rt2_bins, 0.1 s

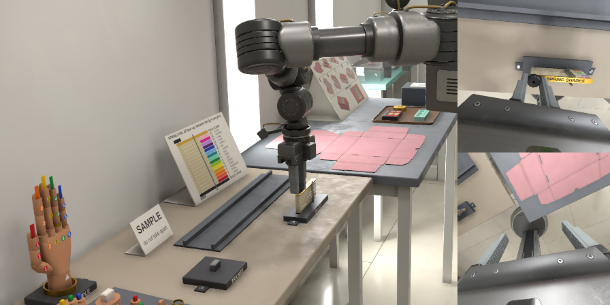R 356 -151 296, 0 0 -100, 0 -100 0, 110. L 393 320 83, 0 0 -100, 8 -100 0, 25. Camera -532 1737 665, 60 -75 -28, -79 -61 -6

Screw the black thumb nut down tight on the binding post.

0 128 128 128 128 128 128 0 128 128 128 128 128 83 211
